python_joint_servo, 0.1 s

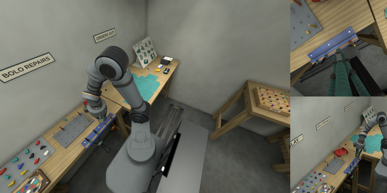R joints 57 -78 9 138 -11 27 7, 415 -37 952, 16 3 -99, 18 -98 -1, 16. Torso joints 766. Base. Camera -21 101 1597, 33 -57 -75, -86 -50 0
arm.servo_j([0.995, -1.360, 0.163, 2.411, -0.184, 0.465, 0.126])
arm.gripper.move(0.016)
torso.move(0.766)
base.move(0.000, 0.000, 0.000)

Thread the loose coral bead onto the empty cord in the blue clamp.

arm.servo_j([0.985, -1.360, 0.189, 2.416, -0.211, 0.440, 0.174])
arm.gripper.move(0.012)
